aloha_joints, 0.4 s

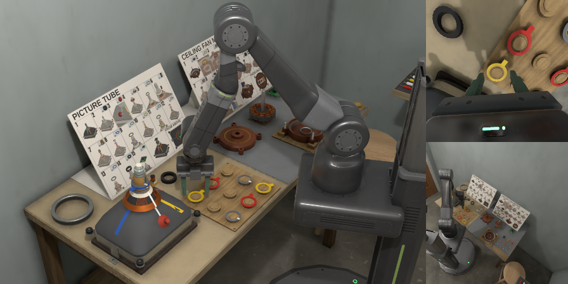R joints -13 52 103 -1 24 90, 478 31 37, 0 0 -100, -97 -24 0, 59. Torso joints 493. Base. Camera 152 1361 1198, 16 -80 -58, -98 -20 0
[-0.231, 0.910, 1.805, -0.011, 0.427, 1.568, 0.53, 0.493, 0.000, 0.000, 0.000]

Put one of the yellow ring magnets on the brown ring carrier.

[-0.232, 0.946, 1.801, -0.013, 0.393, 1.573, 0.53, 0.493, 0.000, 0.000, 0.000]
